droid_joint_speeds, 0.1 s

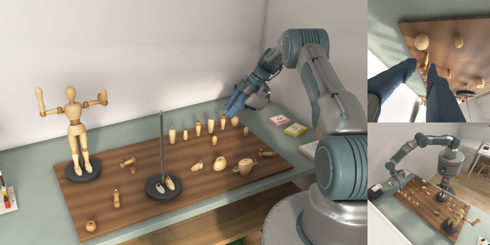R joints 12 71 52 37 65 -114, 768 -22 88, 7 54 -84, -99 12 -1, 28. Torso joints 269. Camera -488 466 844, 83 -20 -51, -23 -97 0

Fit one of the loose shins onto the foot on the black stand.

[-0.03, 0.13, -0.08, 0.02, -0.05, 0.00, 0.68, 0.000]
